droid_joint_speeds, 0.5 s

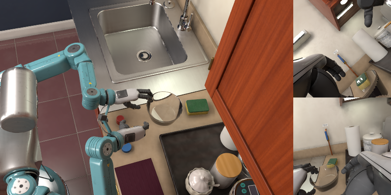R joints 105 44 -38 119 69 -91 102, 569 -136 193, 27 73 -63, 94 -35 0, 43, tips 15 7 124, 15 87 125, 6 44 74. L joints 117 13 -78 106 22 -93 79, 646 -23 128, 67 -4 -74, -74 5 -67, 50, tips 15 -15 124, 21 -79 125, 4 -80 125. Torso joints 112. Camera 352 -705 1266, 23 51 -83, 95 -31 7

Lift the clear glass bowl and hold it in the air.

[0.00, 0.00, 0.00, 0.00, 0.00, 0.00, 0.00, 0.55, 0.000, 0.000, 0.000, 0.000, 0.000, 0.000, 0.000, 0.000, 0.000, -0.21, 0.01, -0.21, -0.04, -0.25, 0.14, 0.16, 0.67, 0.000, -0.015, 0.000, 0.000, 0.019, 0.000, 0.000, 0.020, 0.000, 0.001]
